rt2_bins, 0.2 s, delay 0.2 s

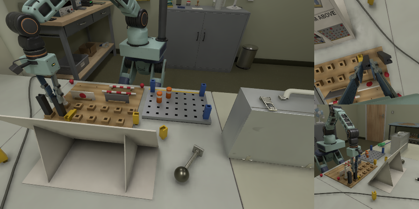R 637 -141 121, 1 -1 -100, 14 -99 1, 24. Base. Camera 1054 395 533, -76 -18 -63, -26 97 3

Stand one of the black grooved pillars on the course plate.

0 128 128 130 128 128 128 232 128 128 128
